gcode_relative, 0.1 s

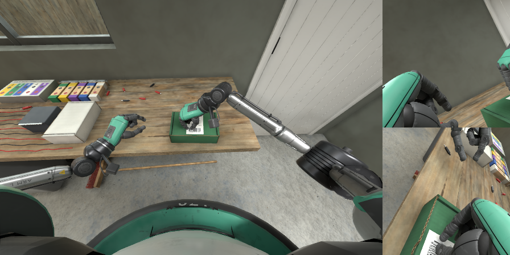R 427 14 80, 7 -2 -100, 9 100 -1, 0, tips 15 37 124, 16 57 126, 6 44 75, -10 41 66, -21 39 60. L 405 199 132, 64 -47 -61, -64 11 -76, 5, tips 15 -32 124, 16 -62 125, 6 -43 74, -10 -40 66, -21 -39 59. Base. Head 1 51. Camera 95 2 531, 59 1 -81, 1 -100 0

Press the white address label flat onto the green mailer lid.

T1 G91 G1 X0.3 Y-0.1 Z-1.6
T2 G91 G1 X0.0 Y0.0 Z0.0 A0.0 B0.0 C0.0 S5.7
